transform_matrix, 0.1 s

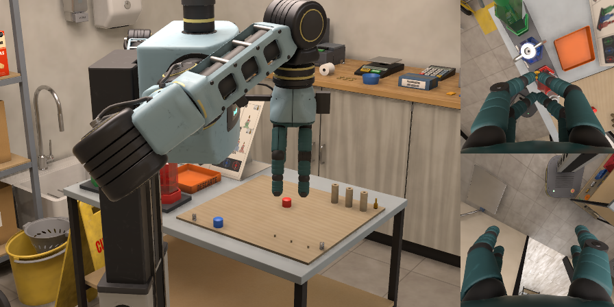R 239 -340 487, 0 0 -100, 0 100 0, 112, tips 19 -66 131, 19 66 131, -19 66 131, -19 -66 131. L -245 641 300, -6 11 -99, 82 57 1, 0, tips 18 7 131, 19 -9 131, -19 -6 130, -19 6 130. Base. Camera 257 -1265 839, -11 94 -33, 99 11 -1
right matrix: -1.000 0.000 0.000 0.239 0.000 1.000 0.001 -0.340 0.000 0.001 -1.000 0.487; gripper: 0.112; thumb: 0.019 -0.066 0.131; index: 0.019 0.066 0.131; middle: -0.019 0.066 0.131; ring: -0.019 -0.066 0.131
left matrix: -0.566 0.822 -0.063 -0.245 0.815 0.569 0.109 0.641 0.126 0.010 -0.992 0.300; gripper: 0.000; thumb: 0.018 0.007 0.131; index: 0.019 -0.009 0.131; middle: -0.019 -0.006 0.130; ring: -0.019 0.006 0.130
base: 0.000 0.000 0.000

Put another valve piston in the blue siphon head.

right matrix: -1.000 0.000 0.000 0.240 0.000 1.000 0.000 -0.339 0.000 0.000 -1.000 0.487
left matrix: -0.592 0.802 -0.083 -0.266 0.794 0.598 0.110 0.644 0.138 -0.001 -0.990 0.299; thumb: 0.018 0.000 0.128; index: 0.019 0.004 0.126; middle: -0.019 0.004 0.126; ring: -0.019 -0.004 0.126
